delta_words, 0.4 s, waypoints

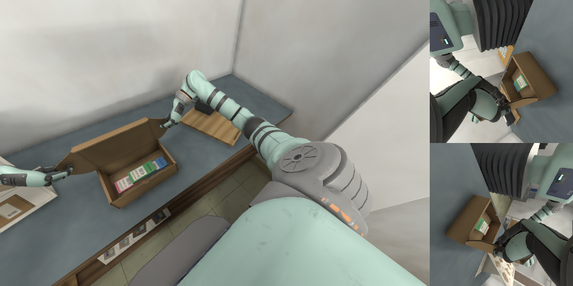R -178 417 411, -79 61 -2, 9 8 -99, 0, tips 11 34 104, 17 42 104, 1 47 105. L -420 415 206, 15 61 78, -96 -8 25, 0, tips 13 -31 103, 17 -40 103, 6 -44 104. Base. Camera 591, 5 79 62, 100 -7 0

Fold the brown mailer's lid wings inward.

R right 2 down 1 near 15 tipnear 1 cw 14 tipleft 1t507532480i499481488m504487493 L right 17 down 2 near 5 tipaway 1 ccw 14 tipright 1t505469482i498518488m498513492 B500499500
